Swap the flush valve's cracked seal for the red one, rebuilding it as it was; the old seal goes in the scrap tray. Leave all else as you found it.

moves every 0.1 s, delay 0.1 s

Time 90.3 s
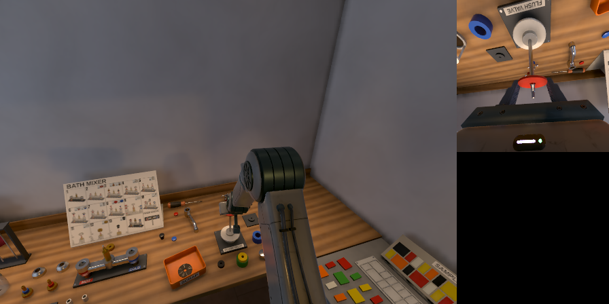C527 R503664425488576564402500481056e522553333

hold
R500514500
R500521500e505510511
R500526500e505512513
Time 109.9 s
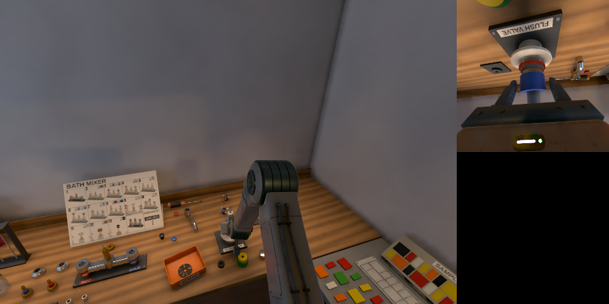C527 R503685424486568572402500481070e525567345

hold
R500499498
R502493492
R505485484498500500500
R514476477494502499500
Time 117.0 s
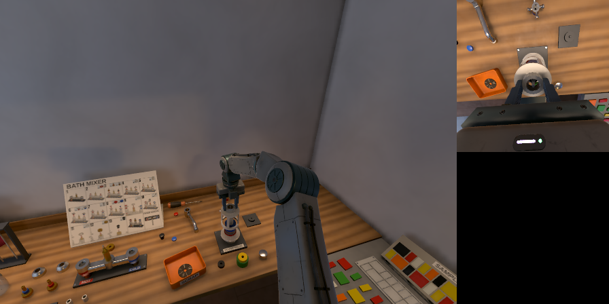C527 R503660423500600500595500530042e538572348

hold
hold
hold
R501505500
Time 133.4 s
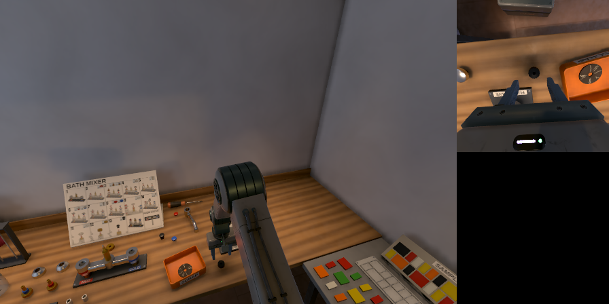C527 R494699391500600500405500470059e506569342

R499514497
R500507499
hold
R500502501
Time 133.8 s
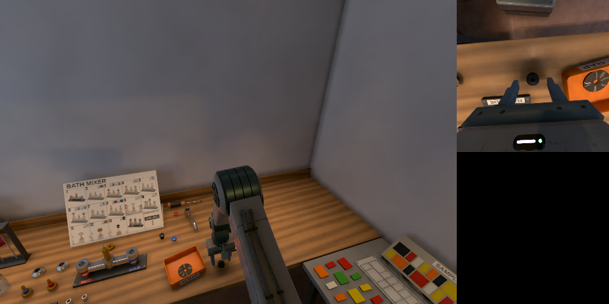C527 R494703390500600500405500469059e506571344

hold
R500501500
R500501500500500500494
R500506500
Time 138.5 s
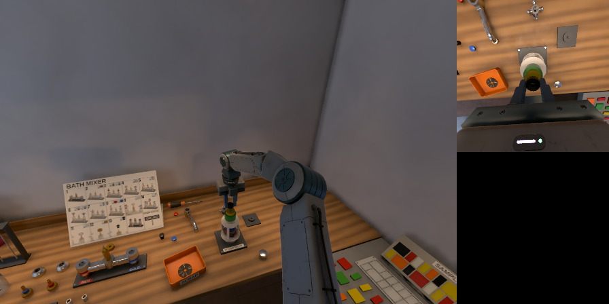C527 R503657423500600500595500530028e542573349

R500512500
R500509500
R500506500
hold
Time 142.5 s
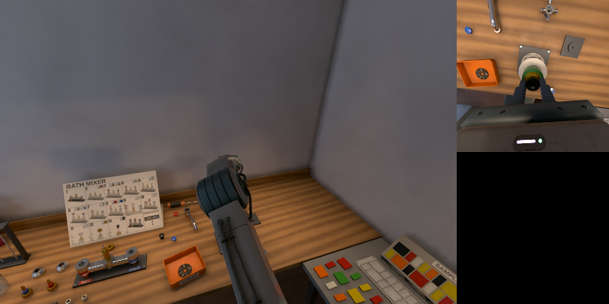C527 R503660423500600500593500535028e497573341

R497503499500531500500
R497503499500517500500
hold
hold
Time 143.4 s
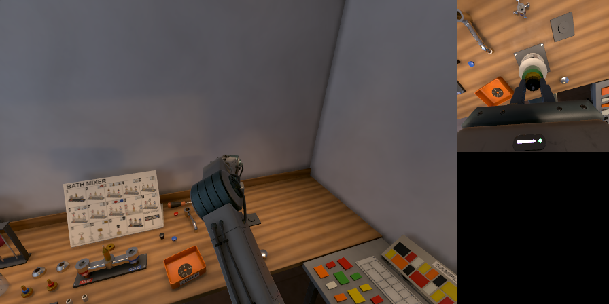C527 R504660423500600500600500505028e495574341

hold
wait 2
R500501500500500500514
hold
hold
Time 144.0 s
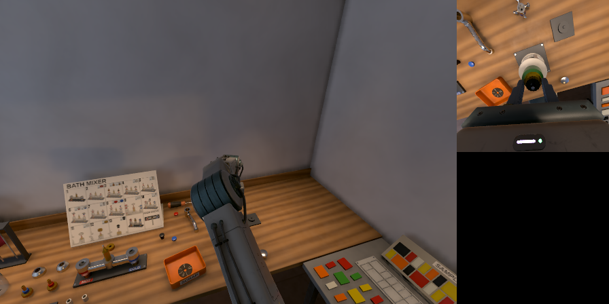C527 R504660423500600500600500505042e495574341

hold
hold
R499502500500492500500
R498502499500480500500
R498502499501466500500
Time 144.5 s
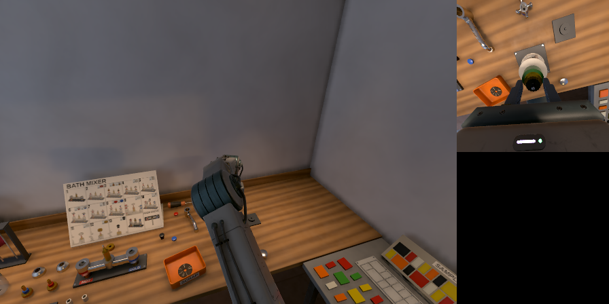C527 R503660423500600500598500519042e496573341

R499501500501454500500
R500501500500448500500
R501501500500446500500
R500501500500446500500
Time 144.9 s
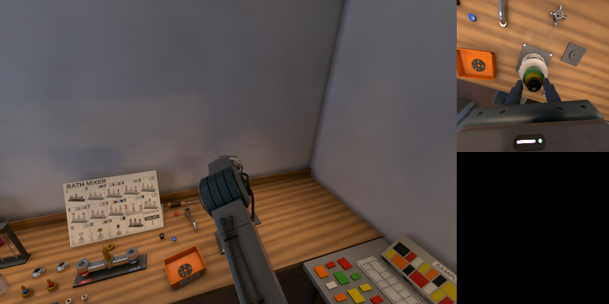C527 R503661423500600500560500580042e501571341

R500500500500446500500
R500501500500445500500
R501501500500445500500
R501501500500446500500
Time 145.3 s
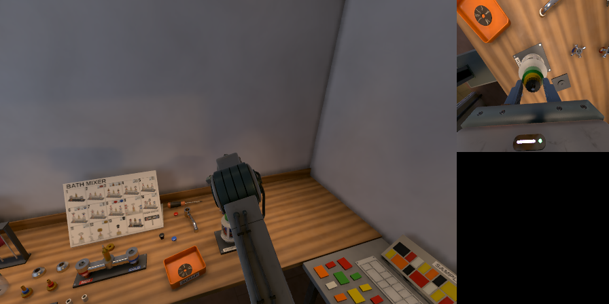C527 R503661423500600500482500598042e507569342

R500501500500446500500
R500501500500445500500
R500501500500445500500
R500500500500446500500
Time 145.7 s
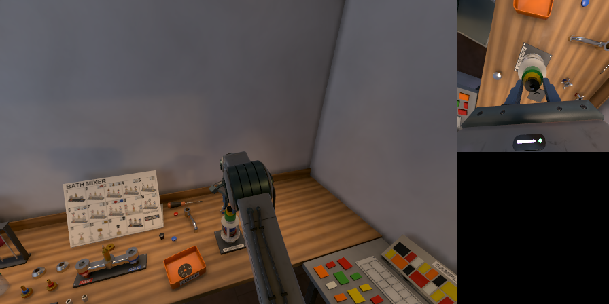C527 R503661423500600500411500545042e513568343

R501501500500446500500
R501501500501446500500
R500501500501446500500
R500500500500445500500
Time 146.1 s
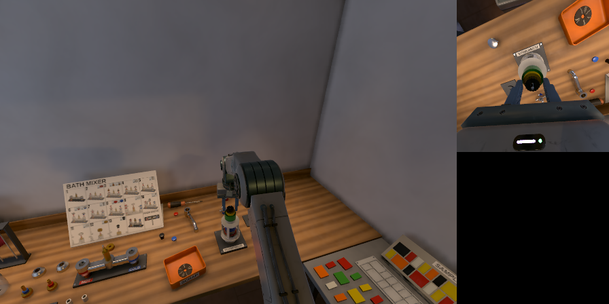C527 R503660423500600500406500466042e519567344

R500501500500445499500
R501501500500446499500
R500501499500446500500
R501501500500445500500
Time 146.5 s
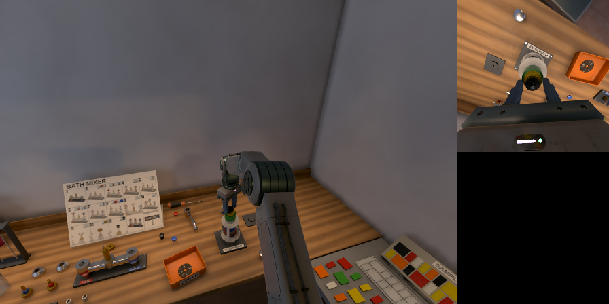C527 R503660423500600500451500413042e525568346

R501502500500445500500
R500501500500446500500
R500501500500446500500
R500501500501446500500
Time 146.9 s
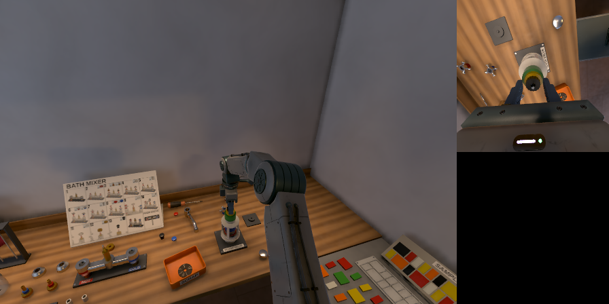C527 R503660423500600500530500405042e531569347

R501501500501445500500
R501501500500445500500
R500501500500446500500
R500502500500451500500
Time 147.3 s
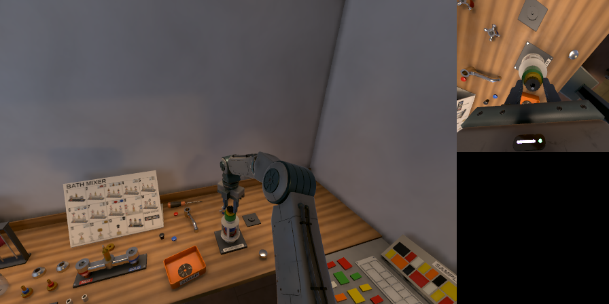C527 R503660423500600500590500457042e537571348

R500501499500458500500
R500501500500469500500
R500501500500481500500
R500501500500490500500
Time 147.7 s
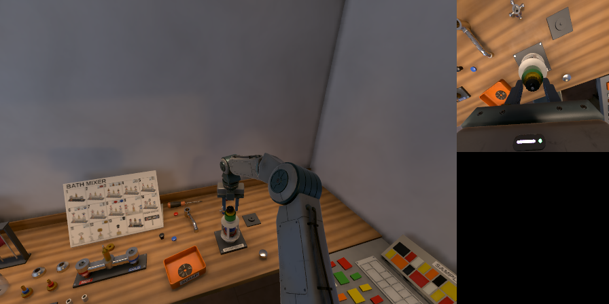C527 R503660423500600500600500504042e540573349

hold
hold
R500501500500501500478
hold
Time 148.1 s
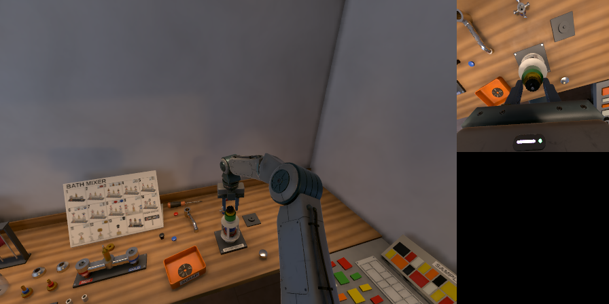C527 R503660423500600500600500507029e540573349

hold
hold
hold
R500501500500507500500
R500501500500518500500
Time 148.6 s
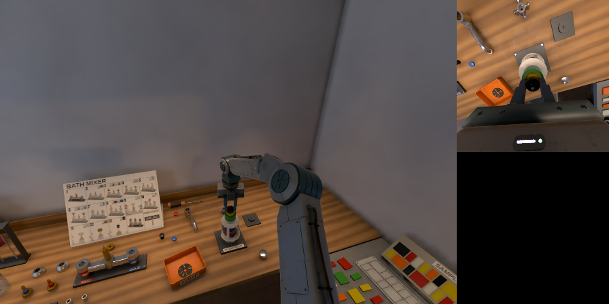C527 R503660423500600500600500499028e540573349

R500501500500532500500
R500501500500544500500
R500501500500550500500
R500501500500552500500
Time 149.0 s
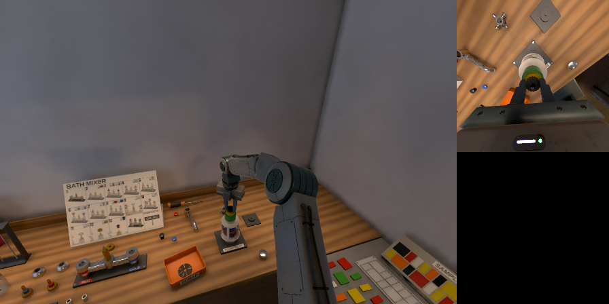C527 R503661423500600500584500446028e536571348

R500501500500552500500
R500501500500552500500
R499501500500552500500
R499501500500552500500
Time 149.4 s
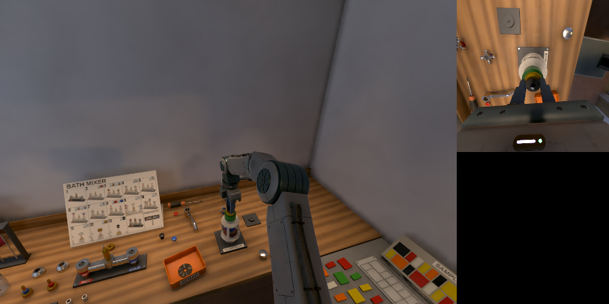C527 R503661423500600500512500401028e530569347

R499501500500552500500
R499501500500552500500
R499501500500552500500
R499501500500552501500
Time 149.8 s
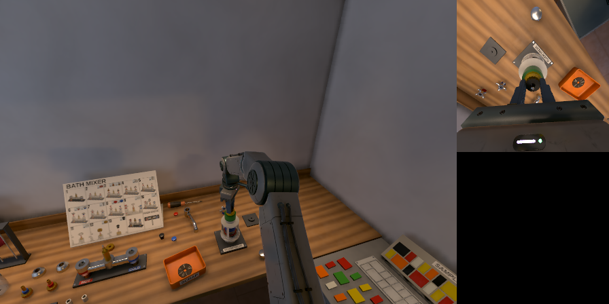C527 R503661423500600500439500421028e524568345

R498501500500552501500
R498501500500552500500
R498501500500552500500
R498501500500552501500
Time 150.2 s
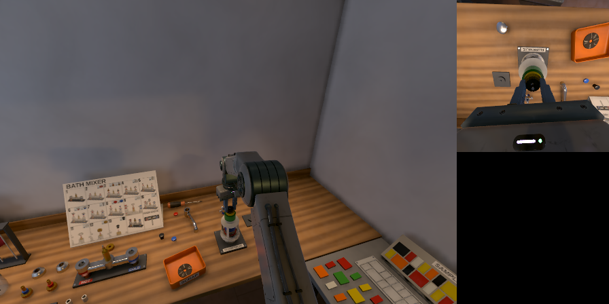C527 R503661423501600500403501478028e518567344

R498501500500552501490
R498501500500552501500
R498501500500552501500
R498501500500552501500
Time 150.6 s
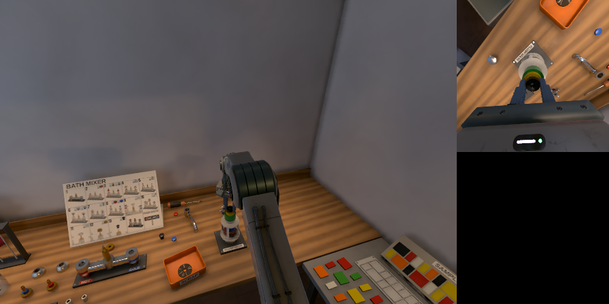C527 R503661423501600500421501561028e512568343

R498501500500552501500
R498501500500552501500
R498501500500553501500
R498501500500553501500
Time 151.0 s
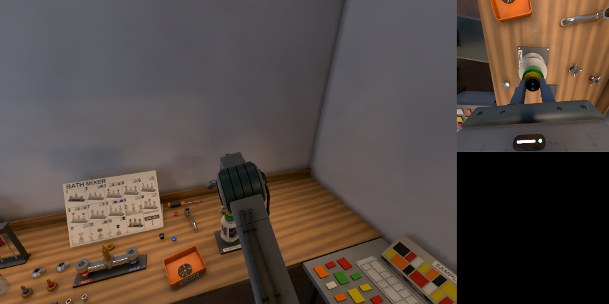C527 R503661423501600499487501599028e507569342

R498501500501552501500
R498501500501552501500
R498501500501552501500
R498501500500552500500
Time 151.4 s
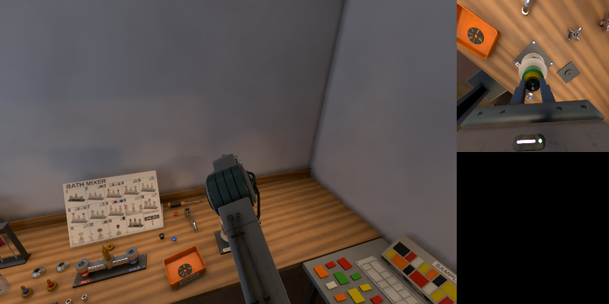C527 R503661423500600500553500585028e501571341

R498501500500552500500
R498501500500552500500
R498501500500546500500
R498501500500536500500
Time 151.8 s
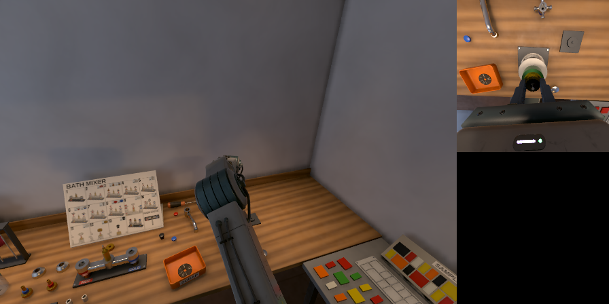C527 R503661423500600500596500527028e496573341

R497501500500522500500
R497501500500509500500
hold
hold
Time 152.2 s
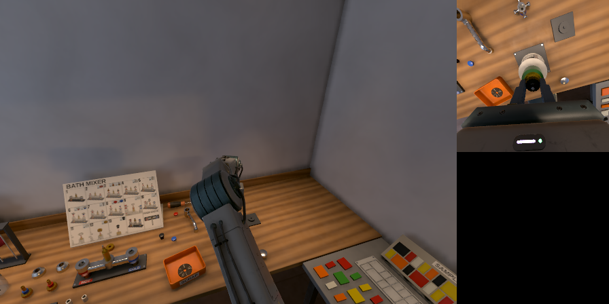C527 R503661423500600500600500506028e494574341

R499501500500500500500
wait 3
R500501500500500500500
hold
hold
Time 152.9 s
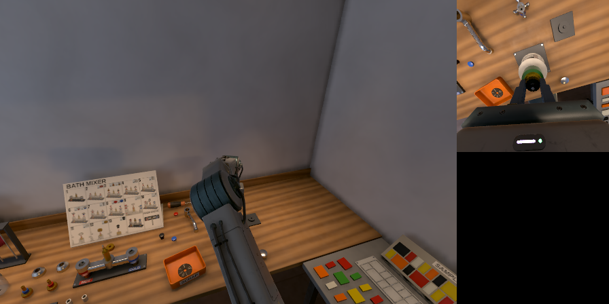C527 R504661423500600500600500505028e495574341

hold
R499501500500499500515
hold
hold
hold
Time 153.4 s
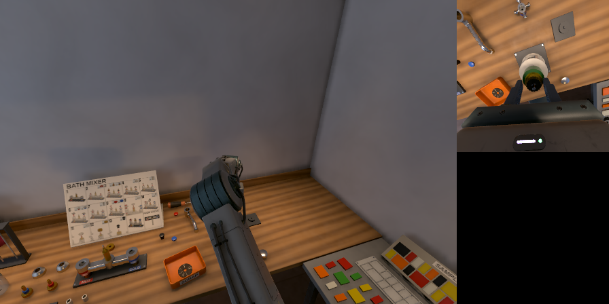C527 R503660423500600500600500506043e495574341

hold
R500502499500491500500
R499501499500479500500
R499501500500465500500
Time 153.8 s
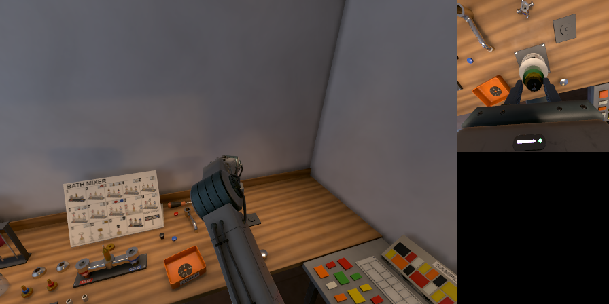C527 R503661423500600500598500521043e496574341

R499501500501454500500
R499501500501448501500
R500500500500446500500
R501500501500445500500
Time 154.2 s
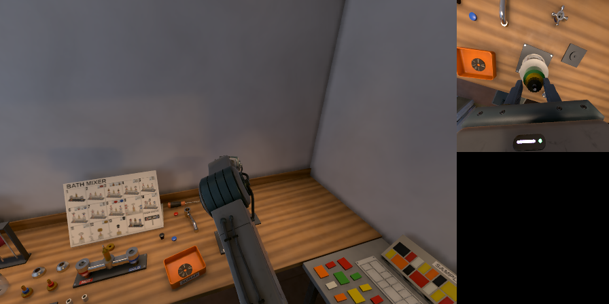C527 R503661423500600500558500581043e501571341

R500501500500445500500
R501501500500445500500
R501501500500446500500
R500500500500446500500
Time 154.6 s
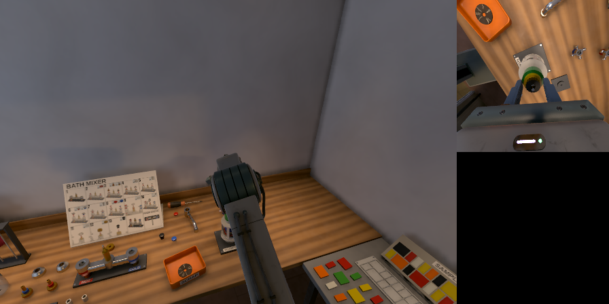C527 R503661423500600500480500598043e507569342

R500501500500445500500
R500501500500445500500
R501501500500446500500
R501501500501446500500
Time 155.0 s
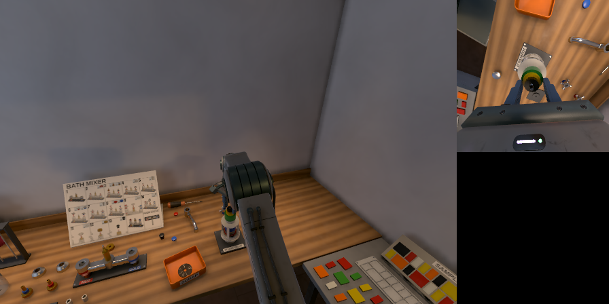C527 R503661423500600500415500552043e513568343

R500501499501446500500
R500501499500446500500
R500500500500445499500
R501501501500445499500
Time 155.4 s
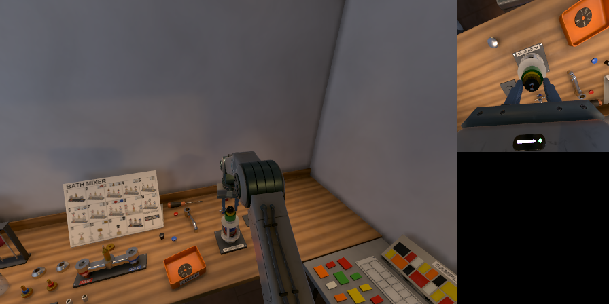C527 R503661423500600500403500474043e519567344

R500501500500446500500
R500501500500446500500
R501501500500445500500
R501501500500445500500
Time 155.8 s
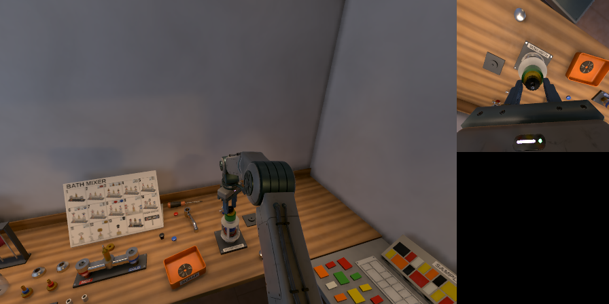C527 R503661423500600500463500407043e525568346

R500501500500446500500
R500501499500446500500
R500501499501446500500
R501501500501446500500
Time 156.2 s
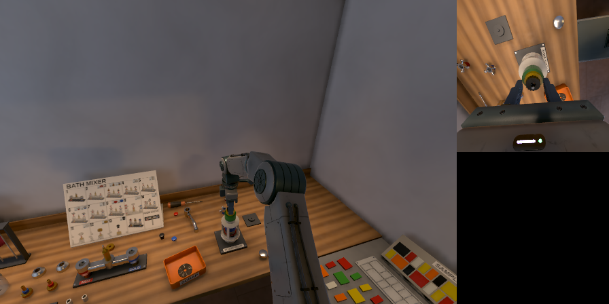C527 R503661423500600500532500405043e531569347

R501501500500445500500
R500501500500445500500
R500502500500446500500
R500501500500451500500
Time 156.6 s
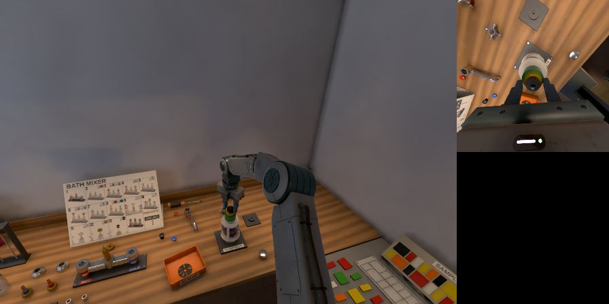C527 R503661423500600500591500459043e537572348

R500501500500459500500
R500501500500471500500
R500501500500482500500
R500501500501491500500
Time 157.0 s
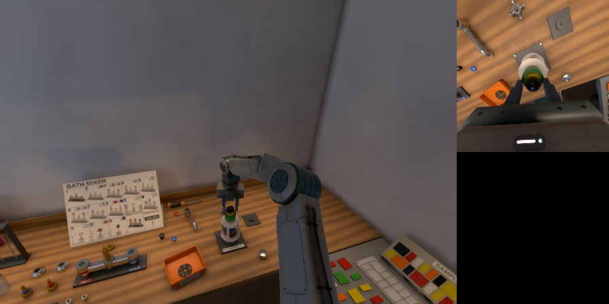C527 R503661423500600500600500504043e540573349

hold
hold
R500501500500500500477
hold
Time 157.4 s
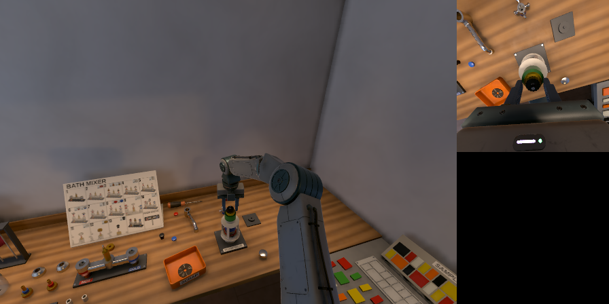C527 R503661423500600500600500507029e540573349

hold
R500501500
hold
R500501500500509500500
R500501500500520500500
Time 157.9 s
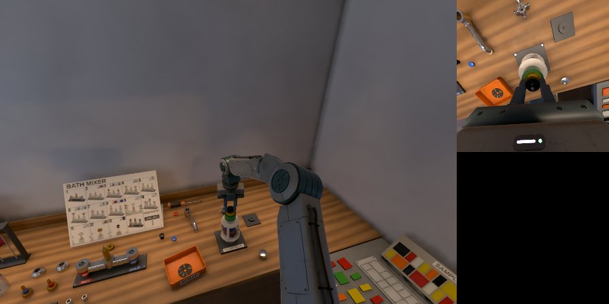C527 R503661423500600500600500498028e540573349

R500501500500534500500
R500501500499545501500
R500501500499551501500
R499501500500553500500
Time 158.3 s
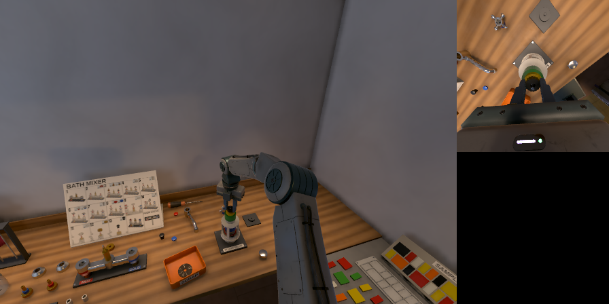C527 R503661423500600500583500444028e536571348

R499501500500553500500
R499501500500553500500
R499501500500553500500
R499501500500553501500
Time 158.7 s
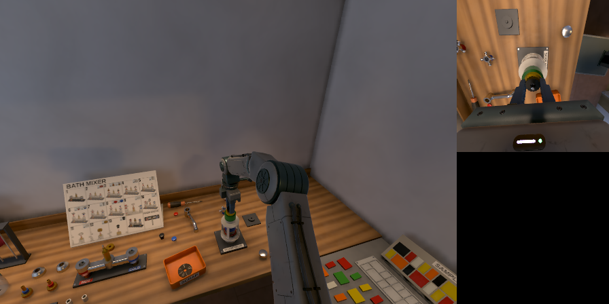C527 R503661423500600500508500400028e530569347

R499501500500553501500
R499501500500553500500
R499501500500553500500
R499501500500554501500
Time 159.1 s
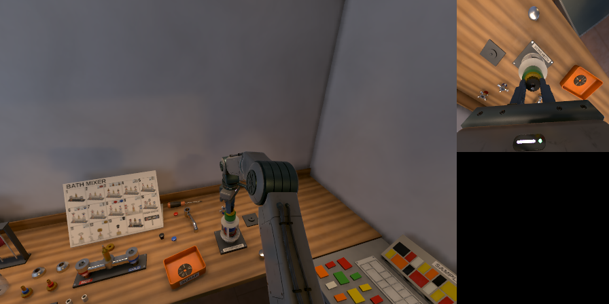C527 R503661423500600500434500425028e524568345

R499501500500554501500
R499501500500553500500
R498501500500553501500
R498501500500553501500
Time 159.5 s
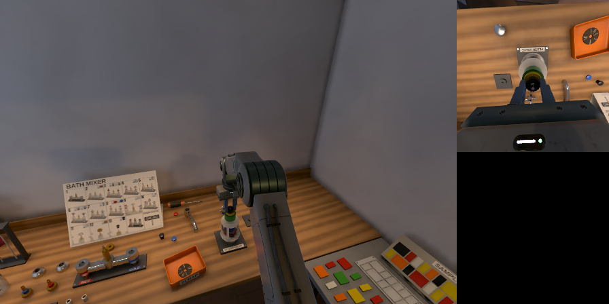C527 R503661423500600500400500495028e518567344

R498501500500553501500
R498501500500553501500
R498501500500553501500
R498501500500553501500
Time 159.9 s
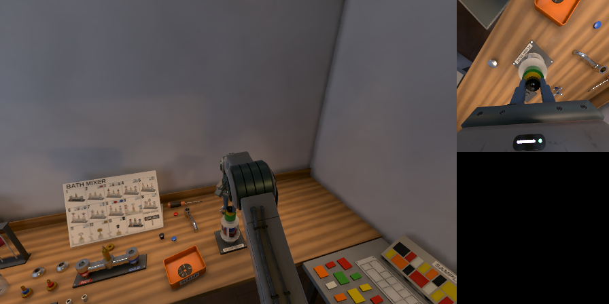C527 R503661423501600500420501560028e512568343

R498501500500553501500
R498501500500553501500
R498501500500553501500
R498501500500553501500
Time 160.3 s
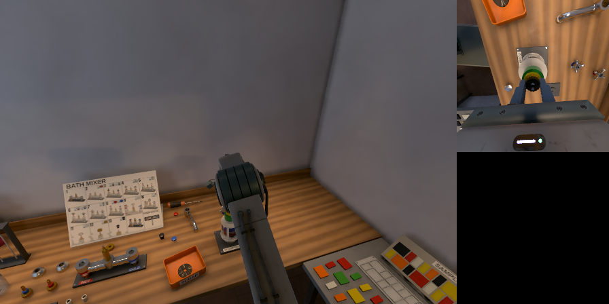C527 R503661423501600499487501599028e506569342

R498501500501553501500
R498501500501553501500
R497501500501553501500
R497501500500553500500
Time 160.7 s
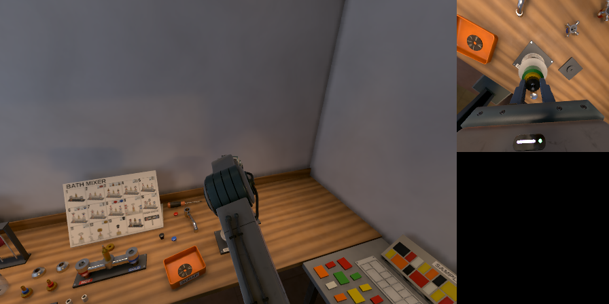C527 R503661423500600500562500579028e500571341

R497501500500548500500
R497501500500541500500
R497501500500532500500
R497501499500524501500
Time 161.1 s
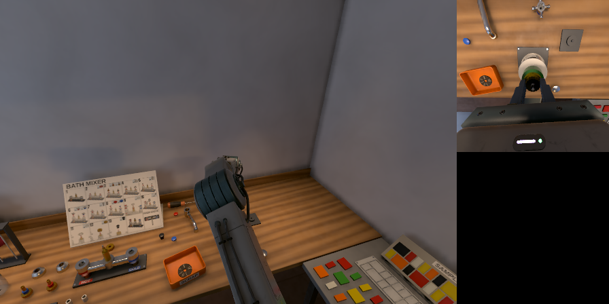C527 R503661423501600500596499529029e496574341

R498501499500517501500
R498501498500511500500
R498501498500507500500
hold
